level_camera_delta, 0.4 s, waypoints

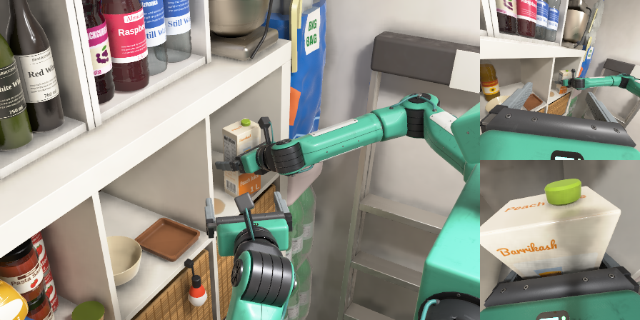R -28 813 1348, -63 39 67, 73 -1 69, 110. L -5 586 816, -13 7 99, 99 0 13, 110. Camera 914, -1 52 85, 100 2 0

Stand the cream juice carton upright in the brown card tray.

R500505500500500500460 L501501500
